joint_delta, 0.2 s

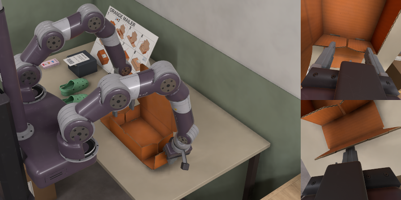R joints 19 54 16 97 50 31 -143, 427 -226 52, 1 41 -91, 97 -22 -8, 0. L joints -11 43 21 97 0 20 -80, 436 117 83, -2 1 -100, -100 2 2, 76. Torso joints 794. Base. Camera -444 -1255 1349, 48 64 -60, 80 -60 0

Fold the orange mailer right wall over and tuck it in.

R436444488561459435598500 L500509509499504472500499 T499 B500500500
